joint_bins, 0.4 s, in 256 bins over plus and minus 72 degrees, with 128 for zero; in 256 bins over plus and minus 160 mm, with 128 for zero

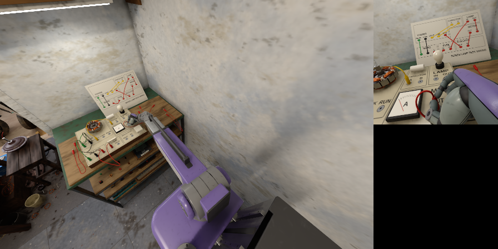R joints 7 76 133 52 -34 -4, 801 33 929, 26 70 -67, 94 -35 0, 0, tips 20 36 105, 20 55 103, 7 32 70, -8 29 64, -17 31 57. Torso joints 697. Base. Head -42 50. Camera 12 119 1673, 48 -43 -76, -67 -74 0

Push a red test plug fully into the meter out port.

128 127 129 129 128 127 0 128 128 128 128 128 128 128 128 128 128 128 128 128 128 128 128 128 128 128 128 128
